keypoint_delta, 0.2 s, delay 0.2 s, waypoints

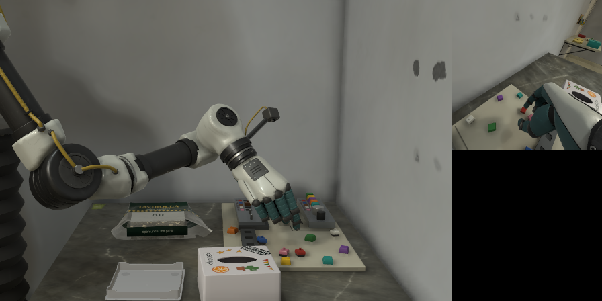R 123 340 1045, 42 89 17, 38 0 -93, 13, tips 14 27 125, 16 67 126, 7 44 74, -10 41 66, -21 39 60. Camera 411, 0 19 98, 100 -1 0

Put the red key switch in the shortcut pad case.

R501522485511497491504497479t500500500i500500500m500500499r500500499l500501499
